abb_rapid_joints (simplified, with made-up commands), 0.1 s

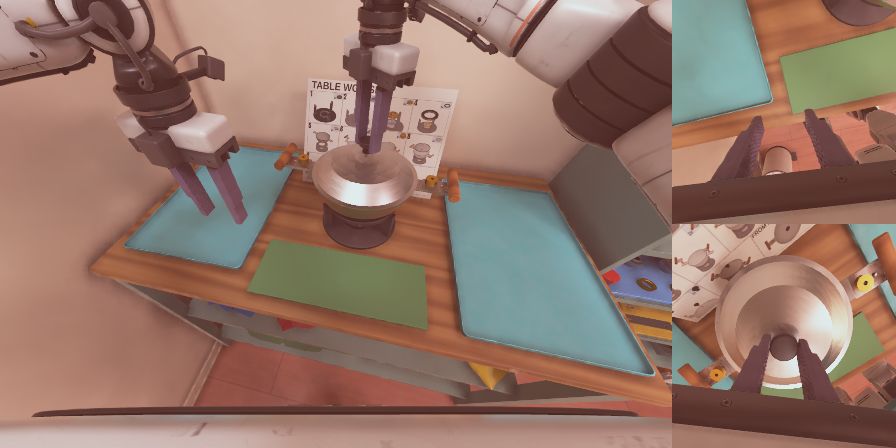R joints 104 5 -84 46 -85 104 -80, 578 -67 247, 0 0 -100, -84 -54 0, 36. L joints 109 47 -93 109 -74 96 -134, 418 199 207, 0 0 -100, -29 -96 0, 58. Torso joints 380. Base. Head 0 50. Camera 147 0 494, 64 0 -77, 0 -100 0
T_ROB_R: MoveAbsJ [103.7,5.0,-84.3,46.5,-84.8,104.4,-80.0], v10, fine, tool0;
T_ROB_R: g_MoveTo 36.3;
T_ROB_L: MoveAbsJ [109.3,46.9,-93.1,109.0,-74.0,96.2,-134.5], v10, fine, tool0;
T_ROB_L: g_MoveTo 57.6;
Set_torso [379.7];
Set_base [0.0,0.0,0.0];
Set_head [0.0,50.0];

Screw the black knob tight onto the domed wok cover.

T_ROB_R: MoveAbsJ [103.2,5.3,-84.4,47.2,-84.9,103.9,-79.7], v30, fine, tool0;
T_ROB_R: g_MoveTo 0.0;
Set_base [0.0,-0.1,0.0];
